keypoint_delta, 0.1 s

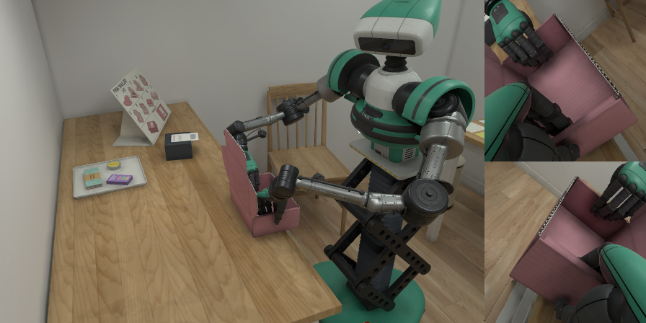R 18 736 1166, 6 99 -15, 33 -16 -93, 4, tips 15 44 121, 21 62 125, 4 63 124, -13 64 120, -28 65 109. L 84 703 947, -1 100 0, 30 0 -95, 3, tips 15 -35 124, 21 -53 126, 5 -54 125, -12 -54 120, -27 -52 109. Base. Camera 1605, -1 47 88, 100 2 0

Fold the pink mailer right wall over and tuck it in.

R502506495497501505494504513t503521489i500483494m501492497r500499500l500497500 L500501500499499503501499495t502462481i497526486m500507497r500501499l501503499 B500500500
